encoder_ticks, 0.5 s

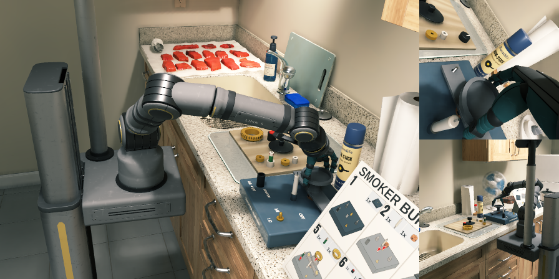R joints 85 45 68 87 -11 49 -54, 499 -217 1030, 3 2 -100, 89 45 4, 81, tips 12 -11 103, 20 90 104, 5 90 106. Torso joints 565. Base. Camera 7 -1032 1611, 21 86 -47, 97 -22 4
3013,2564,2826,3041,1922,2609,1429,81,12,-11,103,20,90,104,5,90,106,565,0,0,2048

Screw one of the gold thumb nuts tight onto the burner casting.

3013,2532,2846,2994,1941,2670,1445,81,13,-12,103,20,90,104,5,89,106,565,0,0,2048
